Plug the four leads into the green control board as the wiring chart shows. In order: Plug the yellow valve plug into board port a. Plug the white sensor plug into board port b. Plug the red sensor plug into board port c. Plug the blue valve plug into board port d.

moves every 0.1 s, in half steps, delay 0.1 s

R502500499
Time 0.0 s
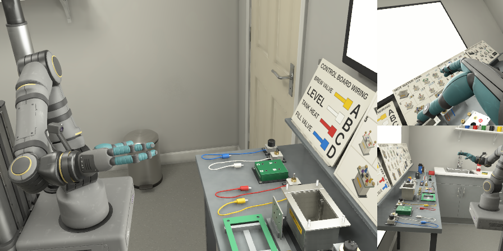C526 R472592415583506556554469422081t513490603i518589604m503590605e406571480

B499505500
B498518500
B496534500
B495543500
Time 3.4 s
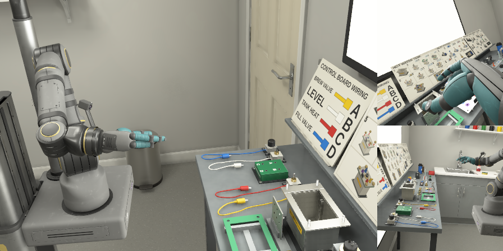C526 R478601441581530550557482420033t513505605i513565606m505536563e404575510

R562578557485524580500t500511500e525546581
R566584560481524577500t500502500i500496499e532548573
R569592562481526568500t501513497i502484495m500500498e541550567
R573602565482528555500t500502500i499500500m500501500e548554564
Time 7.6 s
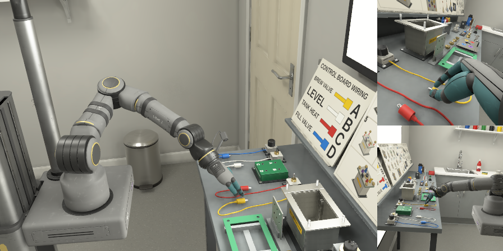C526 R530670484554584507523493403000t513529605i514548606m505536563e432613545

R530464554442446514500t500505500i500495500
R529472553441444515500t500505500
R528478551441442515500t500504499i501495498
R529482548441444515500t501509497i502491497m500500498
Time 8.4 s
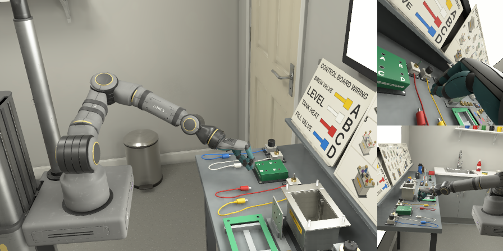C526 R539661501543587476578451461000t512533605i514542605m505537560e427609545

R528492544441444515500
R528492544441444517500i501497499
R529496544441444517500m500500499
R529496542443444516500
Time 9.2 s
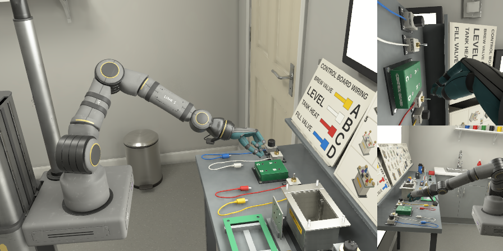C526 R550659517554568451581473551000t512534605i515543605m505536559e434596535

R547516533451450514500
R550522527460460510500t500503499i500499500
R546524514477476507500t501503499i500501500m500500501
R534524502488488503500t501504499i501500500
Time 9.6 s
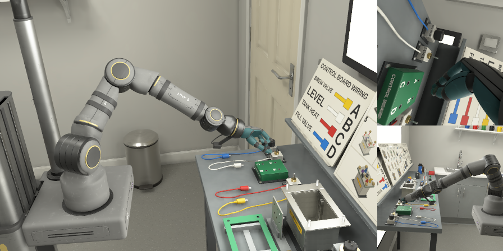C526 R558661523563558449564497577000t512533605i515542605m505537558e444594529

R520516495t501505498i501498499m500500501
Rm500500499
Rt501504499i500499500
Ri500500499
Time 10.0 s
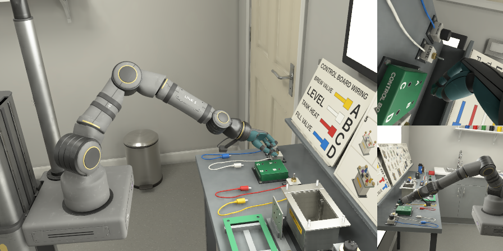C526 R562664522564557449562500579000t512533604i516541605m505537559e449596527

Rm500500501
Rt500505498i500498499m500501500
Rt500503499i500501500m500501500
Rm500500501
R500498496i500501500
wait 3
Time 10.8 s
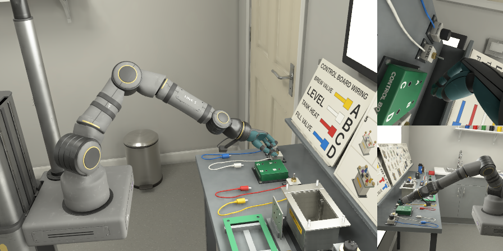C526 R562664522564558449562500579000t512533604i515541605m505537560e449596527

Ri500501500
hold
hold
hold
hold
hold
hold
hold
hold
hold
Rt501503499
hold
hold
hold
hold
hold
hold
hold
hold
hold
hold
hold
hold
hold
hold
hold
hold
hold
Ri500502500
Ri500502500
hold
Ri500501500m500500499
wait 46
Rt500503499
hold
hold
hold
hold
hold
hold
hold
hold
hold
hold
hold
hold
hold
hold
hold
hold
hold
hold
hold
hold
hold
hold
hold
hold
hold
hold
hold
hold
R494494492502502499500
R485486483506506499500t500498499i500506501m500500501
R474476468518516496500t500489500i499515502m500500502
R464470457530528493500t500484500i498523502m500500503
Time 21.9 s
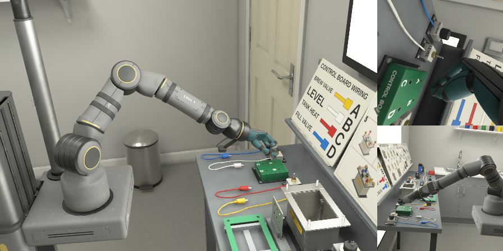C526 R561663521564558449563499578000t512532604i516542605m505537559e448595527

R456472450541540489500i498518500
R454476449551550487500t500493500i498510498
R454482449555554485500i499502497m500500501
R457486452557556484500t501501500
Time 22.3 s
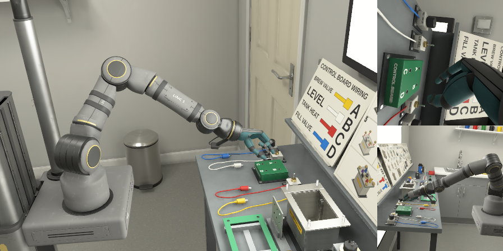C526 R553659514557566451577480561018t512518604i514560607m505537562e440592529

R460492453557556484500
R461496454559556485500
R463498454558556486500i500499500
R463498454558556486500t500501500
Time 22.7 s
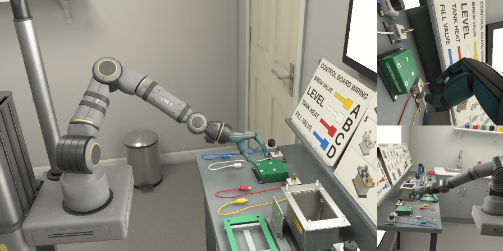C526 R545657506548577458588457521018t512518604i513560605m505537562e433595535

R463502455558556486500
R463504455558556486500t500501500
R463506455558556486500
R464506457557556484500
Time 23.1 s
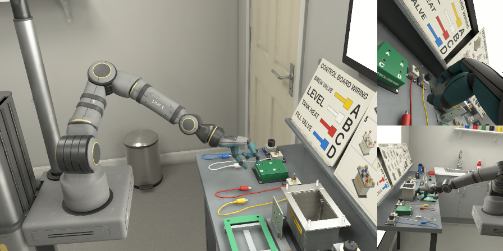C526 R538658499543586472583450475016t512519604i513560605m505537562e428599539

R464510457557556484500
R464512457558556486500
R465516455558556486500
R465518455558556486500
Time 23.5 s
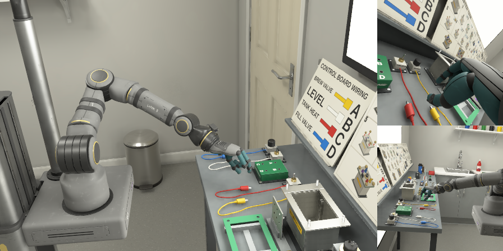C526 R532660492545588488562459433016t512519604i513560605m505537562e425607544

R464522453558556486500
R467528454556554487500
R471538454548546489500
R480546458538536491500
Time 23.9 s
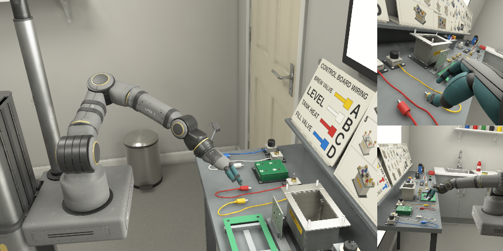C526 R526663485552586503532484407016t512519604i513560605m505537562e425610545

R492546469523522493500
R501538484
R506522493
hold
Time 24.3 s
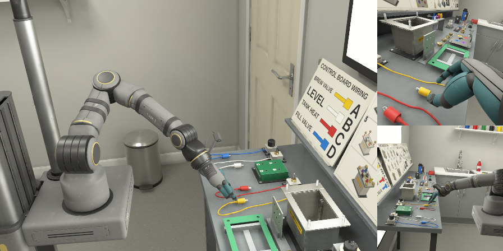C526 R523671480557582509515500401016t512519604i513560605m505537562e430607543

hold
hold
R504504500
R509510500
R516520501
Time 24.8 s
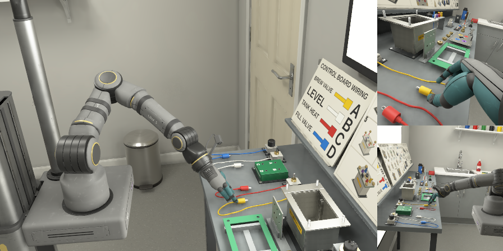C526 R524672479557582509515500401016t512519604i513560605m505537562e431607543

R518526500501500502500
R518524500
R513518500
R509510500
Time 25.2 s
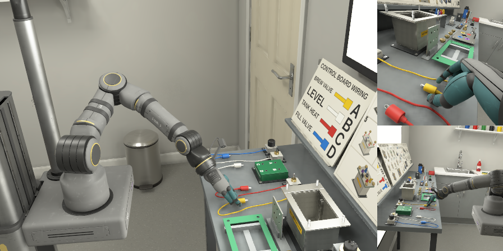C526 R527676480556582509515500401016t512519604i513560605m505537562e435609543

hold
hold
Rt500501500i500498500
Rt500504500i500495500
hold
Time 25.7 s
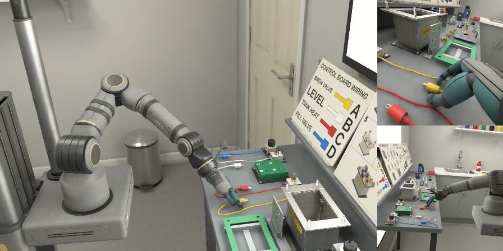C526 R528677480556582509515500401016t513520604i513559605m505537562e436610543

Ri500495500
Rt500503500i500495500
Rt500503500i500495500
Rt499503500i500494500
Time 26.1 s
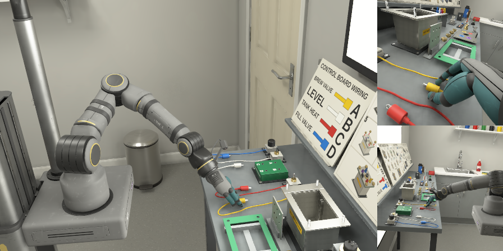C526 R528677480556582509515500401010t513523604i513554606m505537562e436610543

Rt499503501i500494500
Rt499503500i500493499
Rt500502499i500496498
Rt500506498i501492497m500500498
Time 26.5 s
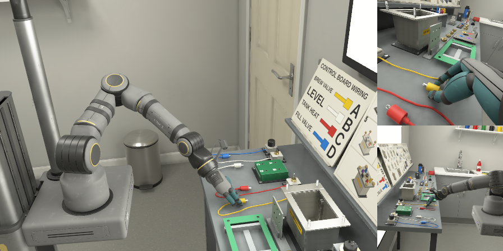C526 R528677480557582509515500401005t513526605i513550606m505537562e436610543

Rt501510497i502489496m500500497
R500500500t500511497
R500490500i502489496m500500497
R503476505498498501500
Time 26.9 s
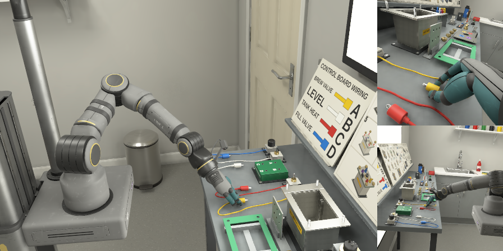C526 R528677480556582509515500401004t513526604i513549605m505537560e436610543

R511458519488490503500t500508498i501493498m500500497
R519446535477478507500t501505499i501496499
R527448547462464509500m500500497e467516515
R530454554451454512500e471506509
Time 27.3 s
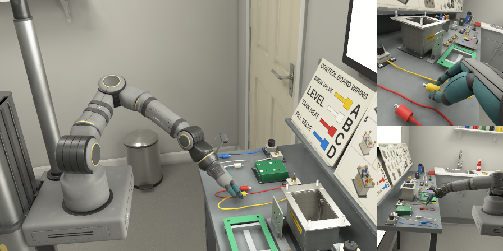C526 R529671483554584507521495402005t512526604i514549606m505537557e433612545

R530464554444446513500m500500499e476500505
R529470553441444515500e481496502
R528478549441442515500e487492500
R529482548441444515500e493482494
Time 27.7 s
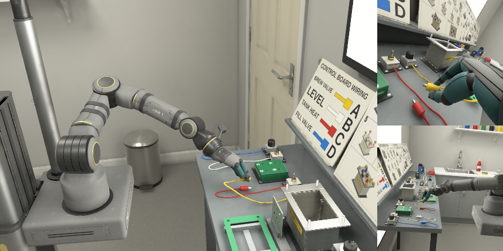C526 R534664492547588495550469419005t513526605i514549606m505537555e428613546

R529484546442444514500e498474490
R527486547442444514500
R527488547442442514500
R526490545441442515500
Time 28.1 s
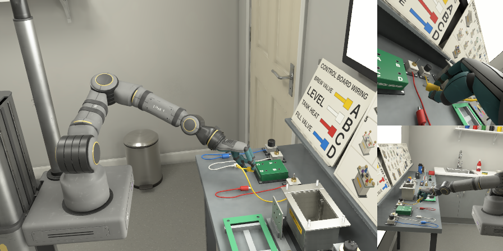C526 R539661500543588478575452455005t513526605i514549606m505537555e427609545

R528492544441444515500
R529492544441444515500
R529496544442444514500
R529498542443444516500
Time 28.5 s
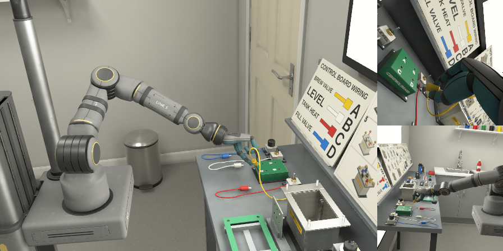C526 R543660508545581462588452502005t513526605i514549606m505537555e429603541

R529500542443444516500t502506498m500500501
R530500541441444517500
R535504541441444515500
R540506538442444514500t501507498i500493498
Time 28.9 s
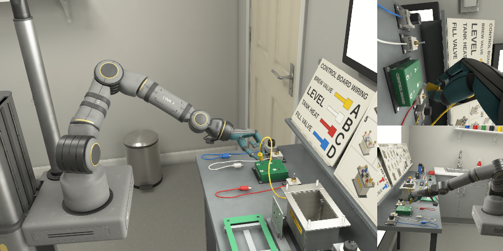C526 R549659515553570452583469546005t514526604i514549606m505537556e434597536

R548516535451450512500t500508498i500492497m500500499
R550520527461460512500t500507499i500493498
R544526514477476507500t500508498i501492498m500500498
R534522502t500509497i501492497m500501498
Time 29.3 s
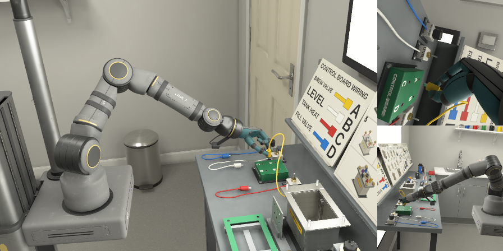C526 R557661522563559449566495575005t514526604i513549606m505537555e443594530

R518516496498496501500t500508498
Rt500505499i501495499
Rm500499501
Rm500499502
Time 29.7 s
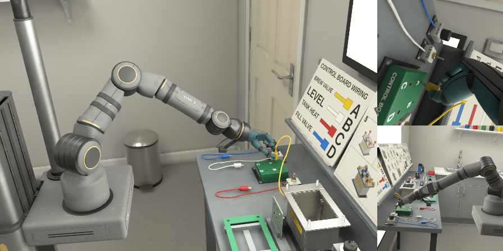C526 R561664522565557449562500579005t514526604i513549606m505538554e448596528

R501500497i501494498
hold
R500500500t500506498
R501502502498500501500i501494498
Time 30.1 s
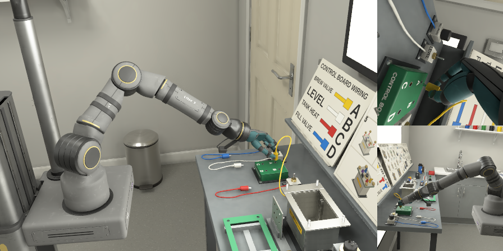C526 R561664522565557450562500579005t514526605i513549606m505537555e448596528

R501506502
R500510500
R499512498m500500499
R499510498
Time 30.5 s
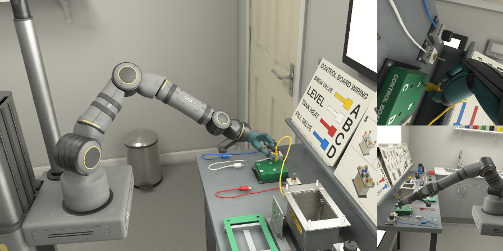C526 R561665523565557449562501579005t514526604i514549606m505537556e449597529

hold
R501504497t501507498i501492497
Rt501509498i501490497m500501499
Rt502510497i502489496
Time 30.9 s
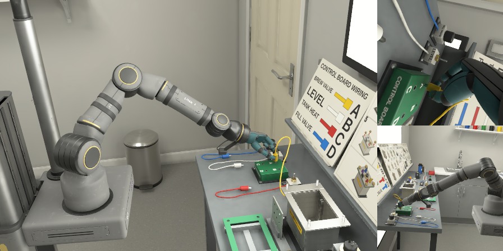C526 R561666523565557449561501579004t513526604i513549606m505537555e449598529

Rt502511497i502488496m500500499
Rt502512496i502487495m500500499
Rt503516495i503484494
R501504497t503520492i504480491
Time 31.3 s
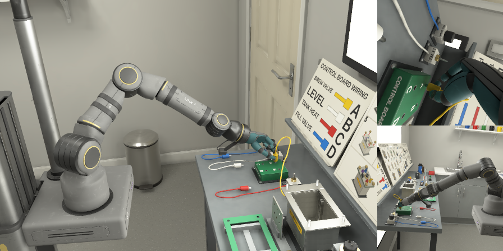C526 R561666523565557449561501579004t513527604i513549606m506538554e449598529

Rt503520492i504479490
R498506496t503520492i503478490
hold
R500506496
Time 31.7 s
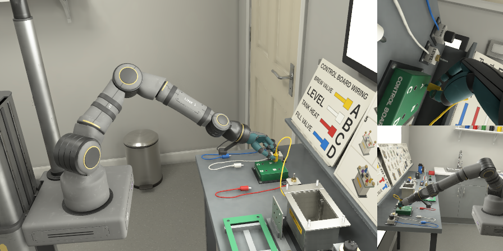C526 R561666523565557449561501579003t512528604i513549605m506538553e449598529

R502508495
R502512495
R500514496
hold
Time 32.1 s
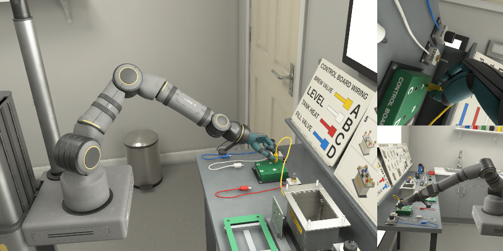C526 R561667523565557449561500579003t512528604i514549606m506538553e449599530

hold
R501508493499500503500t506519493
hold
R501508493
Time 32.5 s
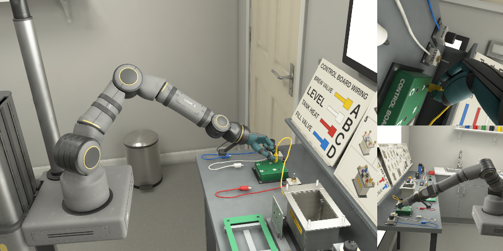C526 R561667523565557449561500579003t511529603i514549606m506538553e449599530

hold
hold
R500504496t505515495i502483493
R501502497501500502500t502505499i501494498
R503498496506500508500t500499500i500501500
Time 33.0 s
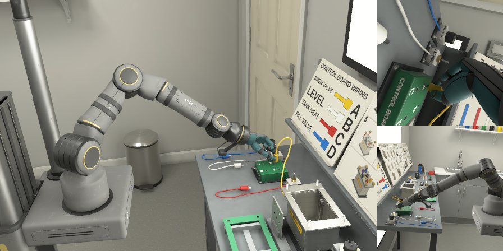C526 R561667523565557449561501579003t511528604i514549606m506538553e449599530

R503498496510500513500t500499500i501501500
R504494494513500518500t500499500i500502500
R503490496513500518500t500498500i500502500e525462435
R503484496515500517500t501496500i500504500e518470445
